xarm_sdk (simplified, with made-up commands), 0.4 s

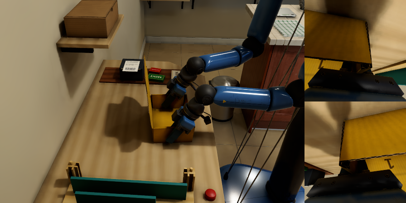R 563 -100 30, 54 -8 -84, 11 99 -3, 18. L 586 124 26, 54 -3 -84, 12 99 4, 21. Base. Camera 770 907 755, -12 -81 -57, -99 15 0
right.set_servo_cartesian([562.8, -100.0, 30.0, -178.1, 33.0, 174.9])
right.set_gripper_position(164)
left.set_servo_cartesian([585.6, 123.6, 26.4, 177.5, 32.4, 172.0])
left.set_gripper_position(190)
base.move(0.0, 0.0, 0.0)

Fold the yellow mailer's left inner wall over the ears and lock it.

right.set_servo_cartesian([558.2, -113.4, 104.5, -177.7, 33.9, 172.0])
right.set_gripper_position(312)
left.set_servo_cartesian([587.3, 123.6, 20.9, 177.8, 33.9, 172.8])
left.set_gripper_position(136)
base.move(0.1, 0.1, 0.0)
